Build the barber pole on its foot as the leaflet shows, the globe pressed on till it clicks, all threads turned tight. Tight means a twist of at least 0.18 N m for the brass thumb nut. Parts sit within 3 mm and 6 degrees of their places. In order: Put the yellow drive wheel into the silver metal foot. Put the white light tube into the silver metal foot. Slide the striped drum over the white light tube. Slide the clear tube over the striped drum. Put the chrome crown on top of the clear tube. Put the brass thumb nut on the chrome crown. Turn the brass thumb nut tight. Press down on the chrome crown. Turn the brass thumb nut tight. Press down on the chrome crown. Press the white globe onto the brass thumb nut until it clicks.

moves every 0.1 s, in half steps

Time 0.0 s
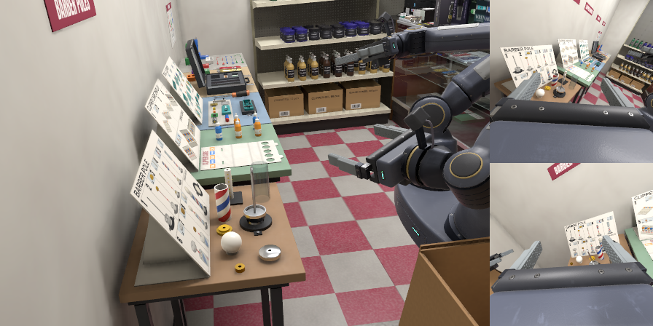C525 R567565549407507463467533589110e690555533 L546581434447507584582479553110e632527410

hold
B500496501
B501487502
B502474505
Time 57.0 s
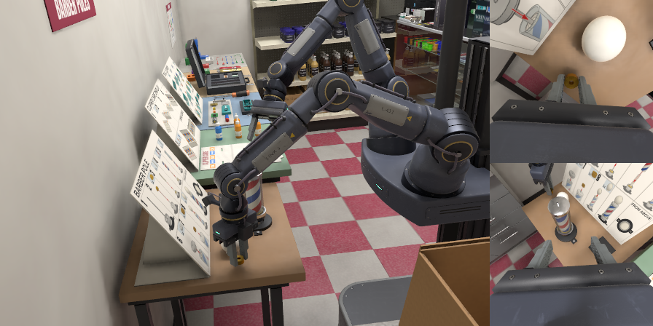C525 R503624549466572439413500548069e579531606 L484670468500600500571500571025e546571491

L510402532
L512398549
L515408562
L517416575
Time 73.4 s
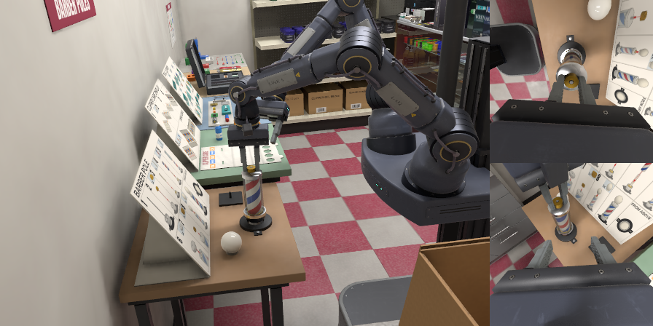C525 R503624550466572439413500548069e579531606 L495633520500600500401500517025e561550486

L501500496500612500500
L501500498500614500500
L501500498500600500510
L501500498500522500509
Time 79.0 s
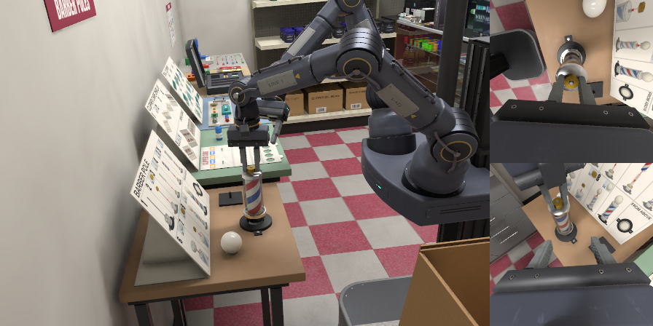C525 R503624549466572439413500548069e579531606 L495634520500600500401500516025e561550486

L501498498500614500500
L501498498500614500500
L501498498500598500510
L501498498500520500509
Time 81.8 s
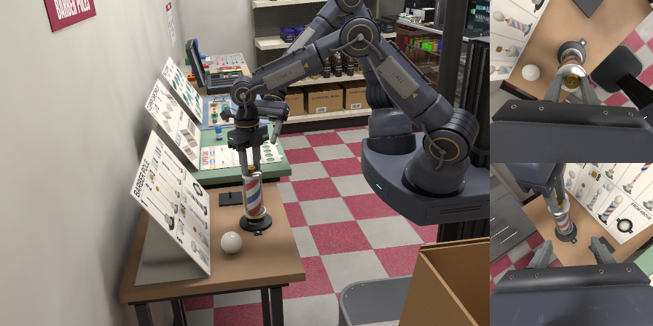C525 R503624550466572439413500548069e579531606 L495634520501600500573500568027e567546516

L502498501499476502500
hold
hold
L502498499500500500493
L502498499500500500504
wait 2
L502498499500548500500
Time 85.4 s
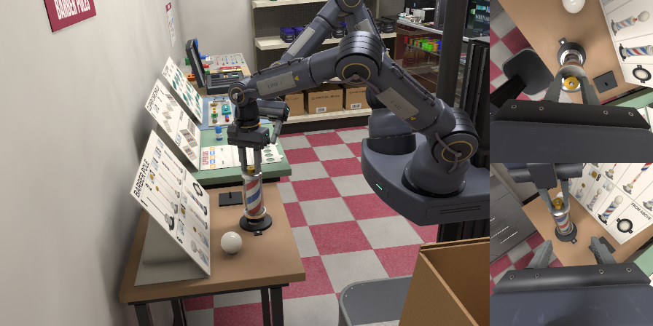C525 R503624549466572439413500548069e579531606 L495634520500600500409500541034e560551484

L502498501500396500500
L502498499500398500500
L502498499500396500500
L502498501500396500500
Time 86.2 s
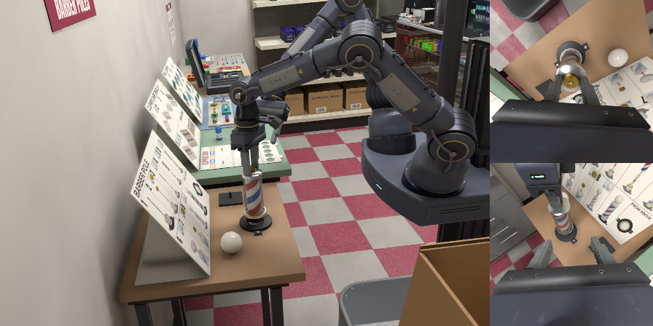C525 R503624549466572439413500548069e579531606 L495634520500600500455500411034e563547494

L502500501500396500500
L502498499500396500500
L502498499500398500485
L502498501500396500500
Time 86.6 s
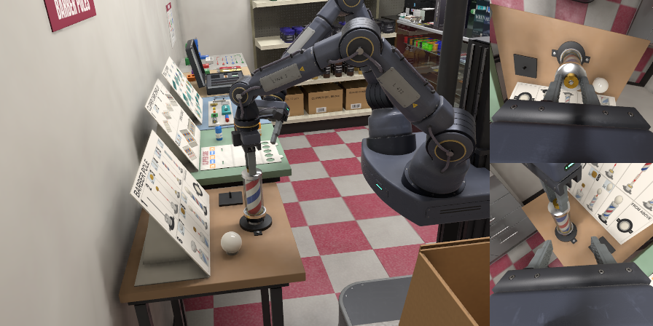C525 R503624549466572439413500548069e579531606 L495634520500600500519500402034e565546499

L502500501500402500500
L502500499500438500500
L502498499500478500500
hold
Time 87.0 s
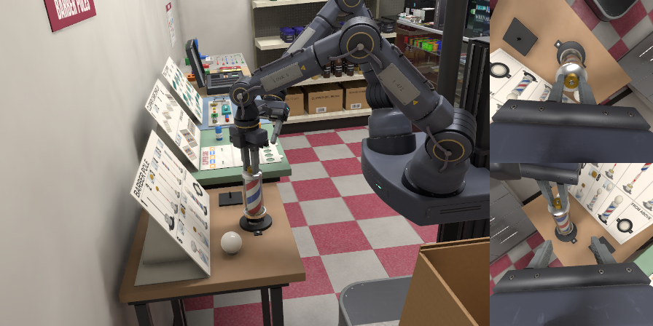C525 R503624550466572439413500548069e579531606 L495634520501600500568500427025e565545503

hold
L502498499500500500493
L502498501500500500504
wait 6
L502498501500544500500
L502498501500590500500
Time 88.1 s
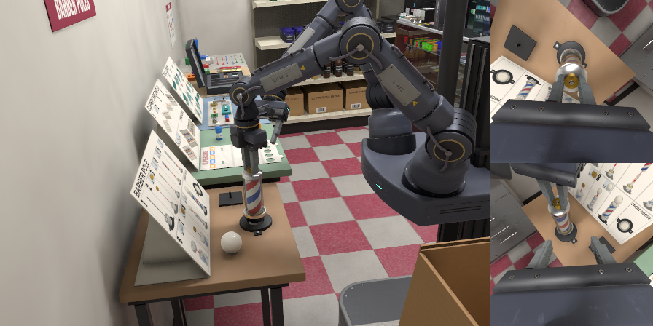C525 R503624549466572439413500548069e579531606 L495634520501600500552499415025e565546502

L502498501500610500500
L502498501500610500500
L502498501500608500500
L502498501500610500500
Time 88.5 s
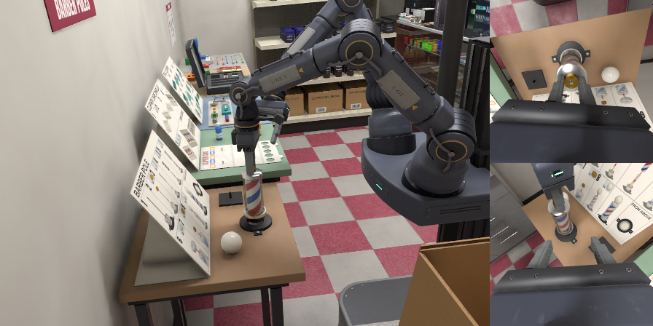C525 R503624549466572439413500548069e579531606 L495634520500600499475499403025e564547496

L502498501501610498500
L502498501501610498500
L502500499500608500500
L502500499502608501500
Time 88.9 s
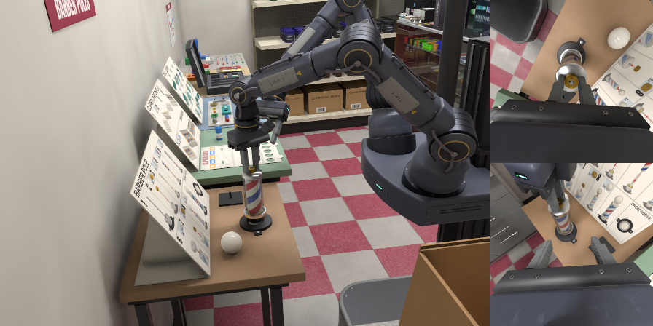C525 R503624549466572439413500548069e579531606 L495634520500600499413500451025e562548491

L502500499502610501500
L502500499500610500500
L502500499500608500500
L502500501500604500500
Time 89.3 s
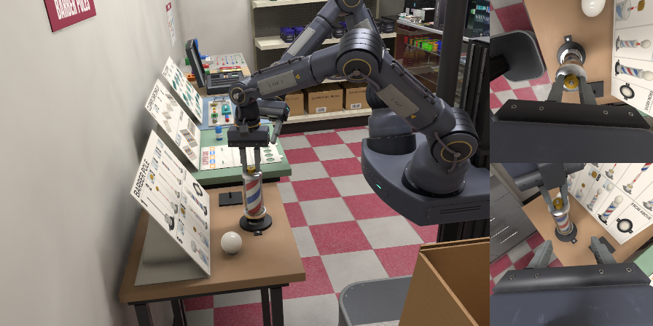C525 R503624549466572439413500548069e579531606 L495634520500600500402500518026e561551485

L502500501500574500500
L502500501500540500500
L502500501500516500500
hold
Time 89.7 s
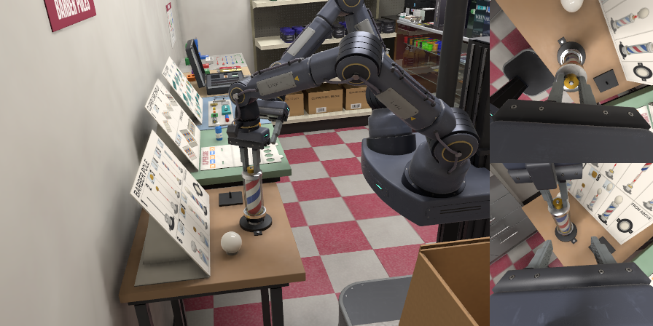C525 R503624549466572439413500548069e579531606 L495634520500600500414500552025e560552483

hold
L502500501500526500500
L502500501500550500500
L502500501500546500500
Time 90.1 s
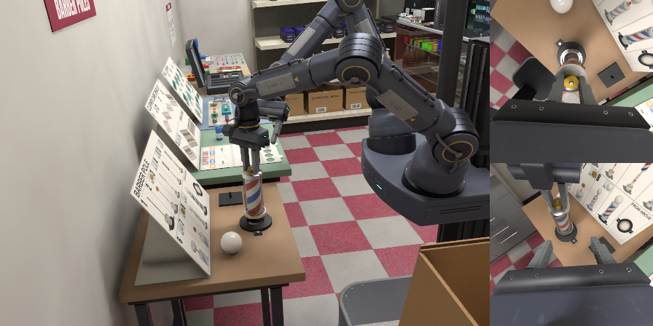C525 R503624549466572439413500548069e579531606 L495634520500600500428500569025e560552482

L502500501500528500500
L502500501500512500500
hold
hold
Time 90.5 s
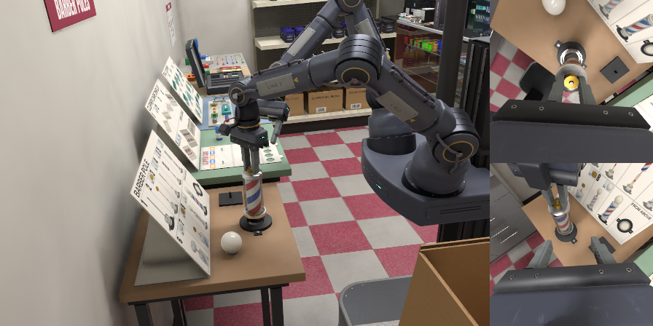C525 R503624549466572439413500548069e579531606 L495634520500600500434500575025e559553481

L500500500500526500500
L500500500500548500500
L502500501500546500500
L504500501500530500500
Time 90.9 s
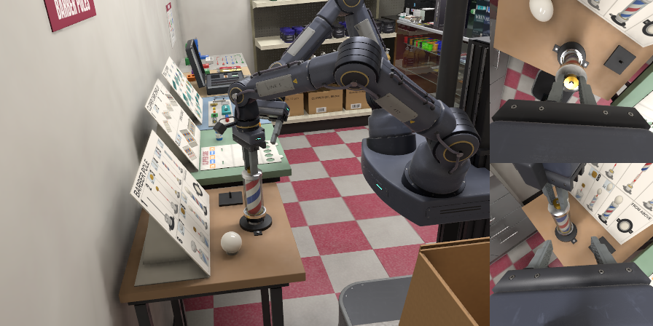C525 R503624549466572439413500548069e579531606 L495634520500600500453500588025e559554480

L502500501
hold
L502500501500502500500
hold
L502500501500502500511
hold
L502500501500500500500
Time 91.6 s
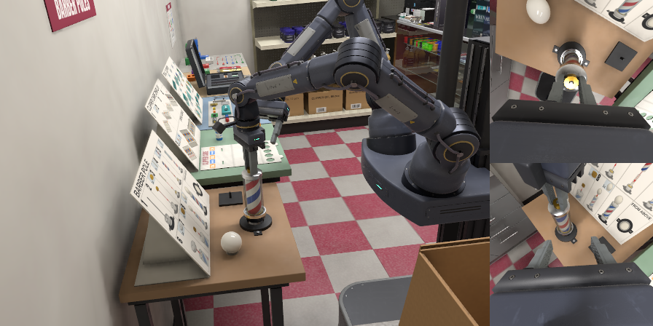C525 R503624549466572439413500548069e579531606 L495634520500600500459500591025e559554480

hold
hold
hold
L502500501500492500500
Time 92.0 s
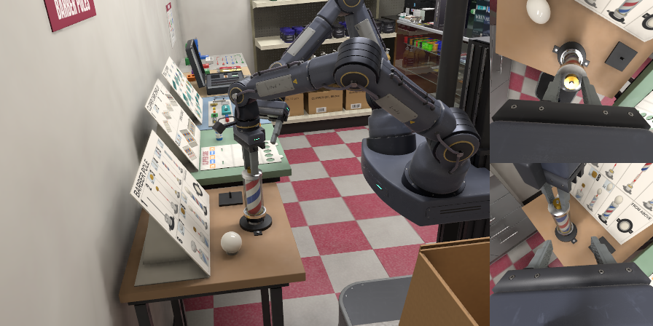C525 R503624549466572439413500548069e579531606 L495634520500600500459500591036e559554480

L502500501500454500500
L502500501500414500500
L501500498499394502500
L501500498498388501500
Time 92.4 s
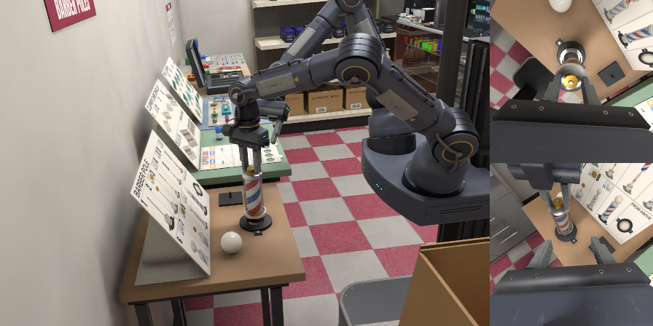C525 R503624550466572439413500548069e579531606 L495634520500600500425500566036e560552483

L501500498500388500500
L502500501500386500500
L502500501500390500500
L502500501500388500500
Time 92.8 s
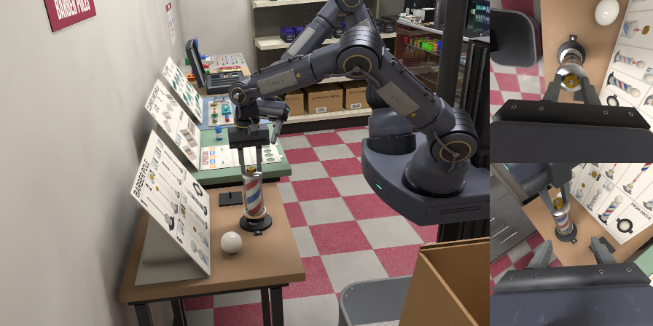C525 R503624549466572439413500548069e579531606 L495634520500600500402500480036e561549488

L502500499500388500500
L502500499498388499500
L504500499498390499500
L502500499499388502500
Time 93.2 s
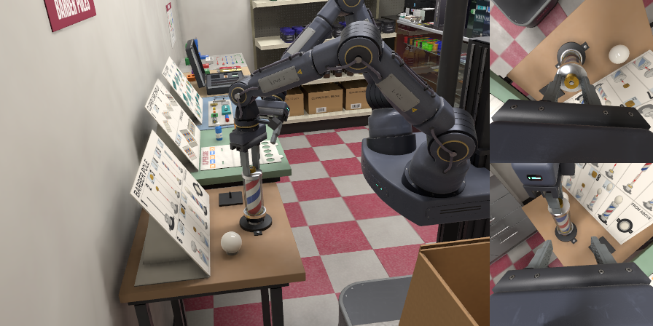C525 R503624549466572439413500548069e579531606 L495634520501600499448500415036e563547494

L500500500499388502500
L500500500499390502500
L500500500500388500500
L502500501500390500500
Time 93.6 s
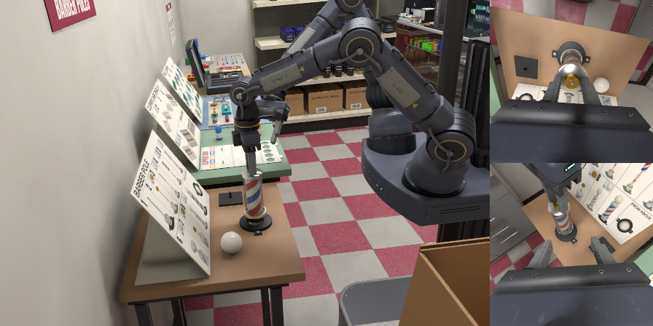C525 R503624549466572439413500548069e579531606 L495634520501600500527500404036e564546499

L501500498499390502500
L502500499499396502500
L502500499500432500500
L501500498500476500500
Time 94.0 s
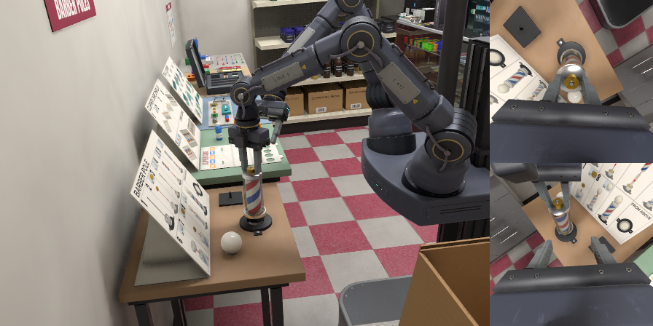C525 R503624550466572439413500548069e579531606 L495634520500600500582500443036e566545505

L501500498
hold
L502496499498500499503
L503474497
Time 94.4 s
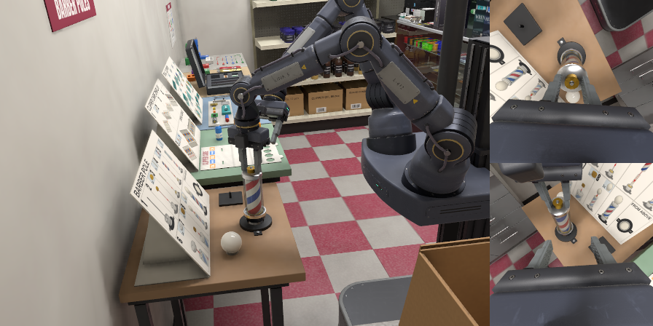C525 R503624550466572439413500548069e579531606 L495634520500600500583500444036e566545505

L502454494502500501508
L500458485508492502500
L498482477514480502512
L496502468518472501500
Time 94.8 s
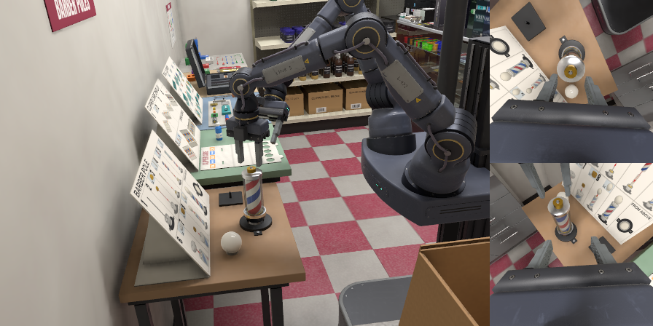C525 R503624550466572439413500548069e579531606 L494627518499600503585502448049e568543501

L496514462520470501504
L494518459520470503500
L494518459522468504505
L494518461522468504500
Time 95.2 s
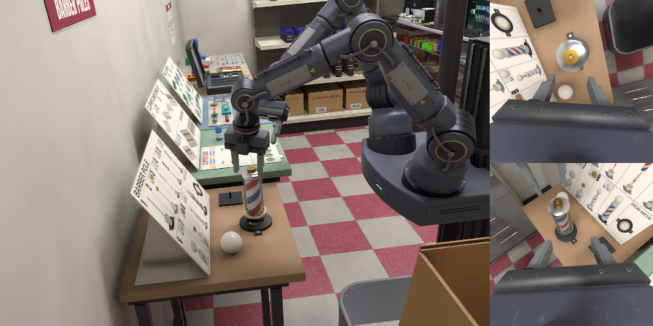C525 R503624549466572439413500548069e579531606 L493631509495598519596510473058e568543493

L493520463522468504504
L493524465520468501500
L493524465520470501504
L494526467522470504500
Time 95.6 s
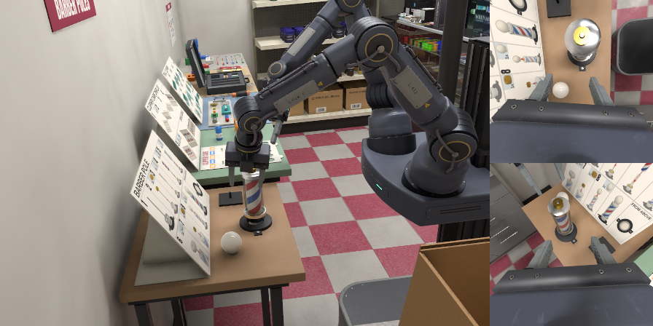C525 R503624549466572439413500548069e579531606 L491636502488594532599514497066e567544485

L494528467522468504503
L494530469522468504500
L493532471522468504503
L493532471520470501500
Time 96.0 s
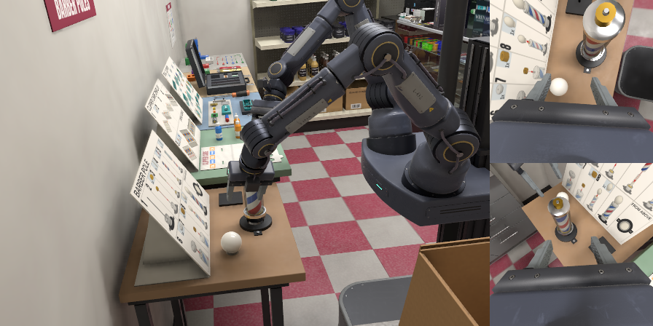C525 R503624549466572439413500548069e579531606 L489642496478588542597515520072e567547476

L493534471520468501503
L493534471520468503500
L493532471522470504504
L494534469522468504500
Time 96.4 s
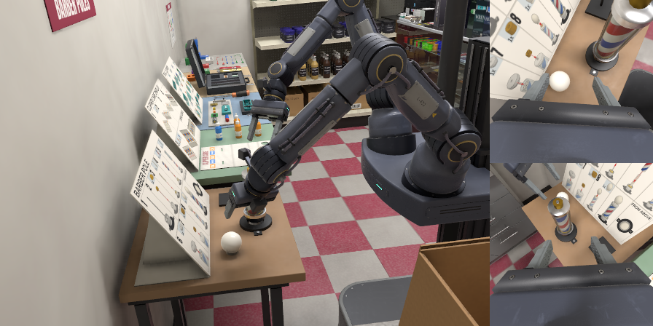C525 R503624549466572439413500548069e579531606 L487650489465580549588511546079e566551468

L494536469522468504503
L493534471520468503500
L493532473520470503500
L495524478516476502500
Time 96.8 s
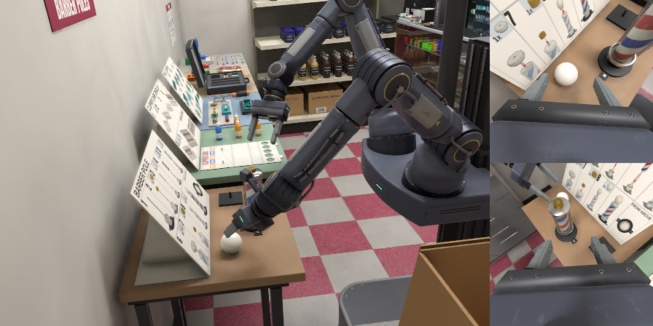C525 R503624549466572439413500548069e579531606 L485658482452571551575504566082e566558458

L498518483512482501500
L500506492
L501502498
hold
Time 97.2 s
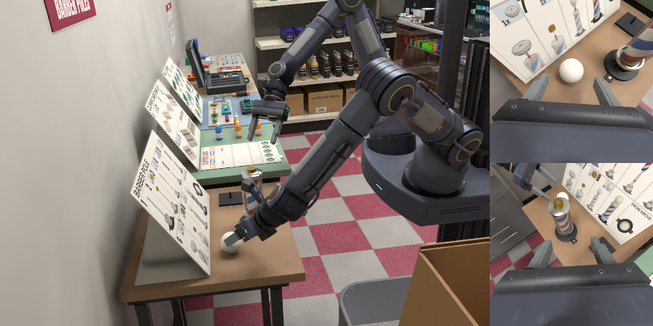C525 R503624549466572439413500548069e579531606 L485660480447568551569500572082e566560454

L502498501
L499500502
L488518515
L474540528
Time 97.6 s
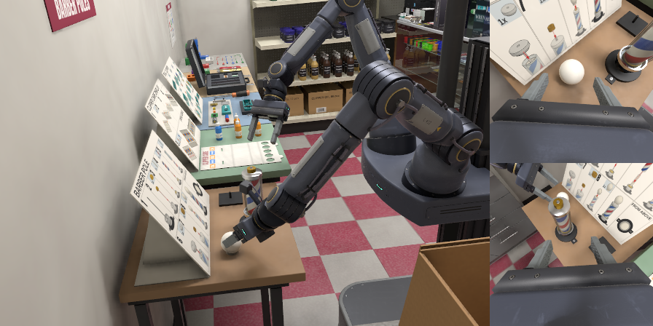C525 R503624549466572439413500548069e579531606 L483663482447568551569500572082e565562454

L468550535
L468548533
L476534527
L485522517
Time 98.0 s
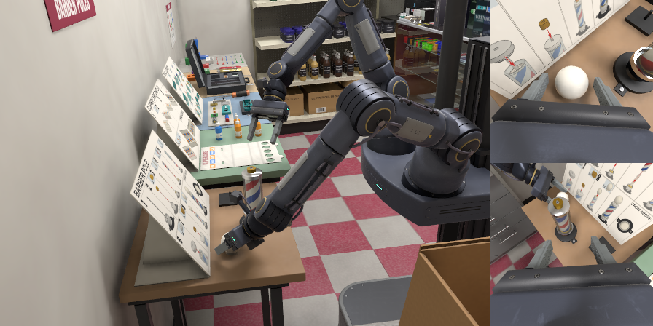C525 R503624549466572439413500548069e579531606 L477672487448568551570500572082e558571456

L494510507
hold
L502498501
L502498501500498500462
hold
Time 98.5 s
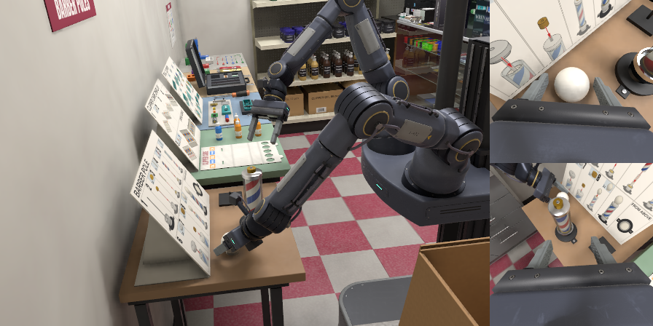C525 R503624549466572439413500548069e579531606 L476673488447568550569500572082e557572456

hold
hold
hold
hold
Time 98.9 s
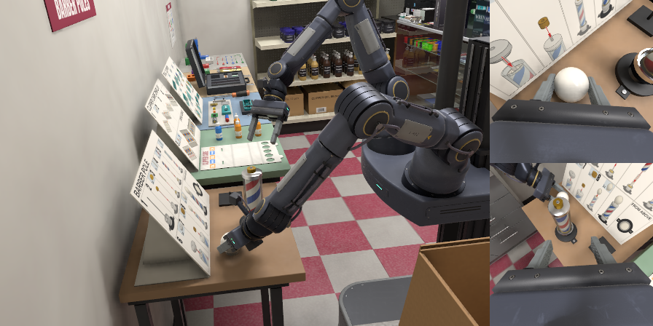C525 R503624549466572439413500548069e579531606 L476673488447568550569500573056e557572456

hold
hold
L503474503
L503448503
L505422505500498500500
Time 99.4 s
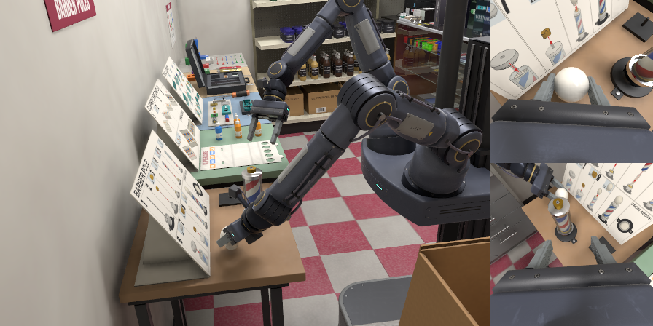C525 R503624549466572439413500548069e579531606 L476667488447568550569500573056e558568457

L506408510500496500500
L507396512500496500500
L510396517500496500500
L514402526500496500500
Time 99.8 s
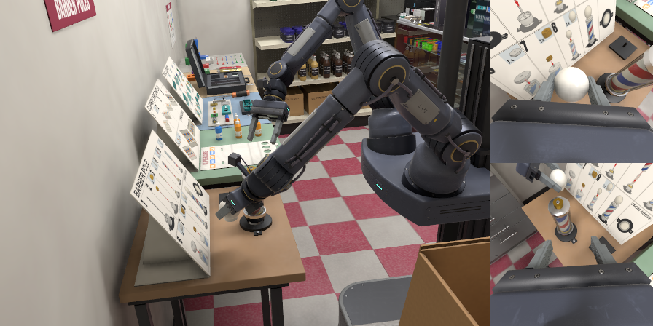C525 R503624549466572439413500548069e579531606 L477645491445568548566500575056e566553464

L520408541500494500500
L527416555500494500500
L533426565500496500500
L539436572500496500500
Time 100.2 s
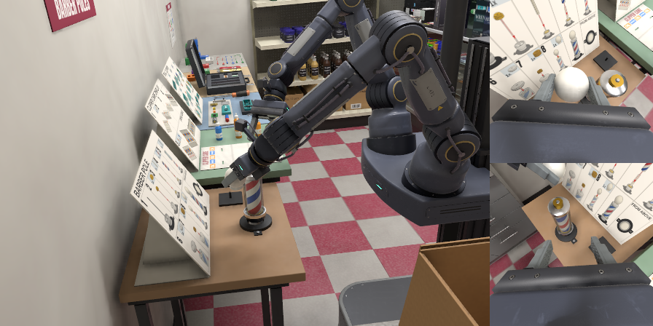C525 R503624549466572439413500548069e579531606 L482630501443568546563500577056e577541471

L542446577500496500500
L540464575500496500500
L534484567500496500500
L527504553500496500500
